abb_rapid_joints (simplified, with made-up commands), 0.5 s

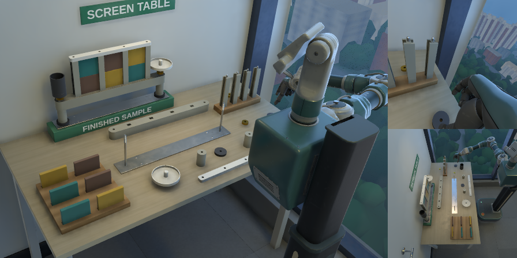R joints 76 83 -92 95 -129 43 -94, 562 -480 109, 27 22 -94, 68 -73 2, 42, tips 15 8 125, 16 86 125, 6 44 75, -10 40 66, -21 39 59. Torso joints 641. Base. Camera -534 797 1073, 65 -49 -58, -56 -83 7
MoveAbsJ [76.0,82.5,-92.0,94.8,-129.1,43.5,-93.9], v10, fine, tool0;
g_MoveTo 41.8;
Set_thumb [15.2,8.1,124.5];
Set_index [15.6,86.0,125.3];
Set_middle [5.9,43.9,74.5];
Set_ring [-9.9,40.0,66.1];
Set_little [-21.5,39.3,59.5];
Set_torso [640.7];
Set_base [0.0,0.0,0.0];

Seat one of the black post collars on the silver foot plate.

MoveAbsJ [73.0,79.8,-97.1,92.5,-138.0,38.9,-80.0], v150, fine, tool0;
g_MoveTo 42.2;
Set_thumb [15.2,7.3,124.4];
Set_index [15.6,86.1,125.3];
Set_middle [5.9,44.0,74.5];
Set_ring [-9.9,40.2,65.4];
Set_little [-21.3,39.3,59.6];
Set_torso [638.6];
Set_base [-0.1,0.0,0.0];
